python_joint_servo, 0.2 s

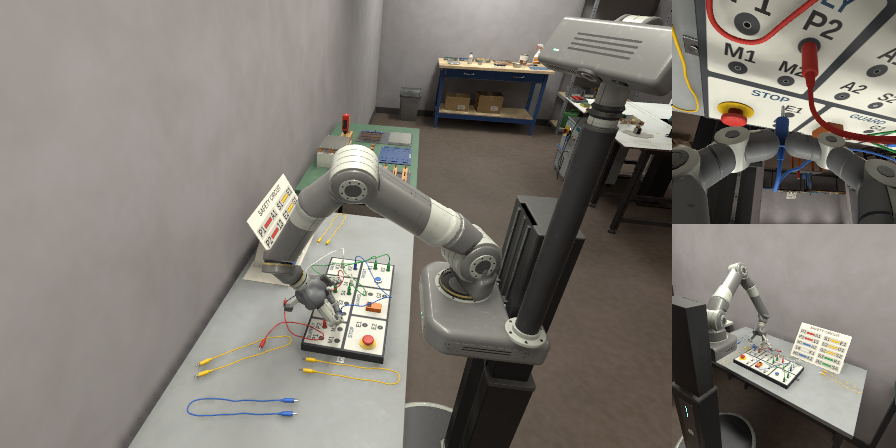R joints -19 48 -24 109 -15 76 45, 395 -47 955, -62 -17 -76, 27 -96 -1, 4, tips 0 -16 159, 30 126 156, 0 11 161, -30 126 155. Torso joints 875. Base. Camera 303 886 1844, 10 -85 -51, -99 -13 2
arm.servo_j([-0.339, 0.843, -0.413, 1.908, -0.258, 1.325, 0.782])
arm.gripper.move(0.004)
arm.move_thumb(0.000, -0.016, 0.159)
arm.move_index(0.030, 0.126, 0.156)
arm.move_middle(0.000, 0.011, 0.161)
arm.move_ring(-0.030, 0.126, 0.155)
torso.move(0.875)
base.move(0.000, 0.000, 0.000)

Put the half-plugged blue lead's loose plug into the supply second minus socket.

arm.servo_j([-0.327, 0.876, -0.400, 1.902, -0.226, 1.278, 0.787])
arm.gripper.move(0.000)
arm.move_thumb(0.000, -0.004, 0.152)
arm.move_middle(0.000, -0.008, 0.149)
arm.move_ring(-0.030, 0.127, 0.155)
